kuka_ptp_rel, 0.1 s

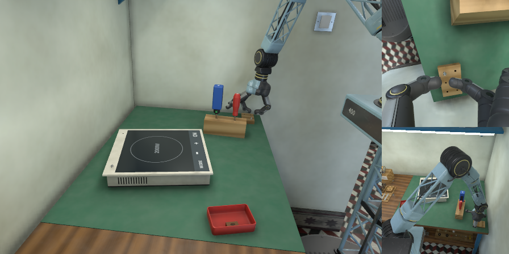R joints 58 43 -2 114 14 20 -54, 381 -514 57, 8 -2 -100, 95 -31 8, 14, tips 0 -20 158, 30 124 157, 0 17 160, -30 125 157. Torso joints 563. Base. Camera 685 741 557, 0 -90 -43, -100 -2 4

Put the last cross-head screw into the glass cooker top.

PTP_REL {A1 0.02, A2 0.53, A3 0.11, A4 -0.19, A5 0.03, A6 -0.33, A7 0.01}
GRIP(14.1)
